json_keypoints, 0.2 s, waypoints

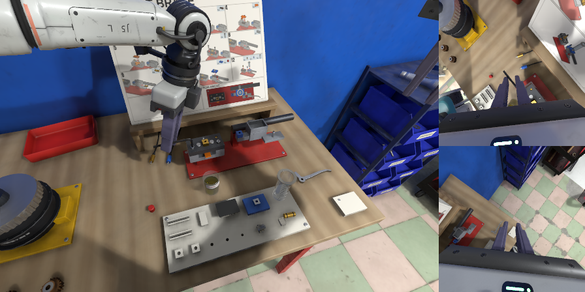R 452 -347 287, 19 -18 -97, -71 -70 0, 22. L 487 122 119, -12 27 -95, 95 -23 -19, 19. Base. Head 0 48. Camera 148 0 483, 67 0 -74, 0 -100 0
{"right": {"points": [429.5, -324.5, 402.9, 466.9, -331.8, 287.2, 436.9, -361.3, 287.0]}, "left": {"points": [501.0, 89.2, 233.9, 505.3, 117.3, 115.7, 468.2, 126.4, 122.9]}, "base": [0.0, 0.0, 0.000], "head": [0.000, 0.836]}

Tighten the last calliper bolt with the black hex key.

{"right": {"points": [430.5, -324.7, 403.0, 467.9, -332.0, 287.2, 437.7, -361.3, 287.0]}, "left": {"points": [503.0, 89.3, 231.7, 503.4, 119.7, 115.2, 486.4, 129.3, 119.3]}, "head": [-0.016, 0.837]}
